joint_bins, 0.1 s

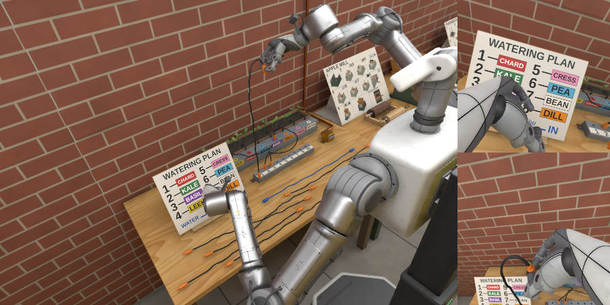R joints 113 42 -61 117 75 -80 134, 540 137 614, 11 65 -75, 97 -22 -5, 2, tips 18 38 122, 20 63 123, 7 49 67, -11 47 60. L joints -5 47 6 127 54 -59 64, 544 371 171, 23 -70 -68, -92 -37 7, 19, tips 16 -26 122, 18 -75 124, 7 -47 80, -11 -43 71. Torso joints 764. Base. Camera -228 740 1003, 70 -38 -60, -55 -83 -12

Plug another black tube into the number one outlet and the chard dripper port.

130 122 126 123 125 129 132 0 128 128 128 128 128 128 128 128 128 128 128 128 125 130 131 126 135 131 121 47 128 128 128 128 128 128 128 128 128 128 128 128 128 128 128 128
